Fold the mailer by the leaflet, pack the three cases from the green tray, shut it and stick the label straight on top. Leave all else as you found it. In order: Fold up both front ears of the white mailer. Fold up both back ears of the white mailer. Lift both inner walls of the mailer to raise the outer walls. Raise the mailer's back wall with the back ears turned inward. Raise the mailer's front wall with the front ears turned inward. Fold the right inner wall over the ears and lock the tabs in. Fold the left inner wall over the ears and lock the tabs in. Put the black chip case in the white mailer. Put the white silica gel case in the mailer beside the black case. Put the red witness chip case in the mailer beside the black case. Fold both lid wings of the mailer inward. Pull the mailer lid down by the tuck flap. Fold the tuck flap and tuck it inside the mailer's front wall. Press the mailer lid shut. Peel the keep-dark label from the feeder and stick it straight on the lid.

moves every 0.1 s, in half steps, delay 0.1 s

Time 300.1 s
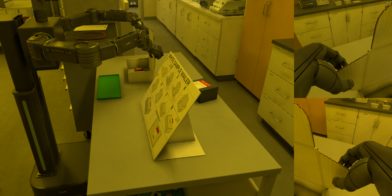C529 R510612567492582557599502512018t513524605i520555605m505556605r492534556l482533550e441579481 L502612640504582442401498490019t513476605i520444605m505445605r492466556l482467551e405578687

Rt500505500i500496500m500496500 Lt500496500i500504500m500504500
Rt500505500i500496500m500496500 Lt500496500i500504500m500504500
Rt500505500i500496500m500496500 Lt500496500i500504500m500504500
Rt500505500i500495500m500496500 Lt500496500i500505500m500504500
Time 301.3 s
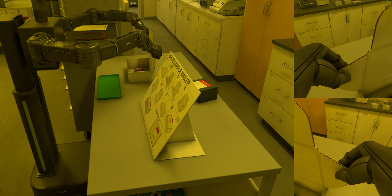C529 R510612567492582557599502512000t513536604i520545605m506546605r492534554l482533549e441579481 L502612640504582442401498490000t513465604i520456605m504456604r492466554l482467549e405578687

Rt507540471r500500498l501500498 Lr500500498
Rt507539472i495478488r500500498l500500498 Li495521488m499519488r500500498l500500498
Rm498481487r500500498l500500498 Lr500500498l500500498
hold
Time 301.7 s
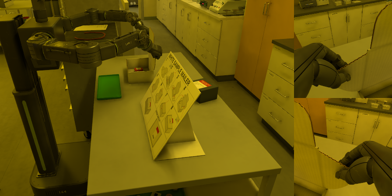C529 R510612567492582557599502512000t513536604i520545605m506546605r492534552l482533547e441579481 L502612640505581442401498490000t513465604i520456605m505456604r492466552l482466547e405578687

Rr500500498l500500498 Lt506463474r500500498l500500498
hold
hold
Rr500501498l500501499 Lr500499498l500499498
R497498497
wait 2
R493500498499516501500r499501499l500501499 L493498498500484500500r499499499l500499500
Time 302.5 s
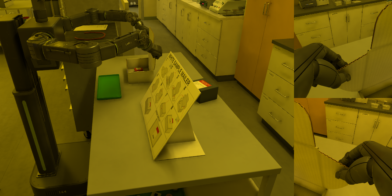C529 R510612567492582557599502512000t513536604i520545605m505546605r492535548l482534544e441579481 L502612640505582442401498490000t513465604i520456605m505456605r492466548l482466543e405578687

R490500498497530500500 L490498498503468500500
R487498498499542499500 L484498498501456499500
R486498500499544499500 L484498498501454499500
R487498498499546499500 L486498497500454500500
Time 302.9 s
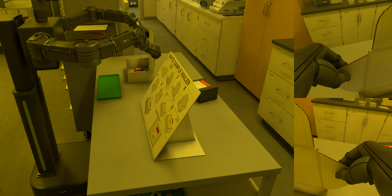C529 R509612567502582557600502494000t513536604i520545605m505546605r491535547l482535543e441578481 L501612640515582445404499471000t513465604i520456605m505455605r491465547l482465543e402575688

R489500500500546500500e509490516 L486498497501454501500e502480496
R487500501500546500500 L486498497501454501500i495519489m498521486r500499500e507486493
R486500500500544500500i495481489m498479486r500501500 L487498495500454500500e509486492
R486498500499544499500 L487498495500456500500
